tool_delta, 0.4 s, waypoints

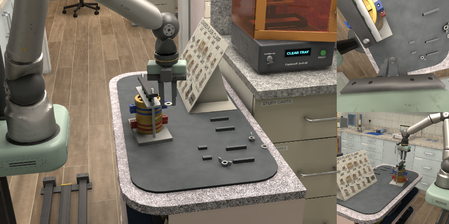R -15 560 1220, 1 100 -1, 100 -1 -7, 23. Base. Camera 741, -1 44 90, 100 3 0

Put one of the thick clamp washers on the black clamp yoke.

R554456460500500500491 B500500500
